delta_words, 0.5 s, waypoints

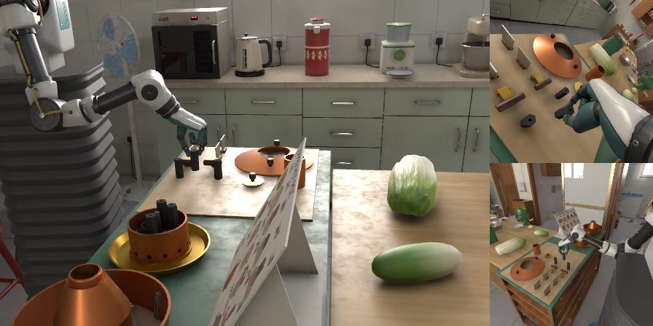R -163 461 1310, 0 100 0, 98 0 21, 7, tips 14 30 124, 17 60 125, 6 43 69, -10 40 61, -21 40 55. Base. Camera 567, -1 36 93, 100 4 0

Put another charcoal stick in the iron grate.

R left 4 up 60 near 117 cw 16 close 7t505531487i504470485m500500495r500501496l500501496 B500500500
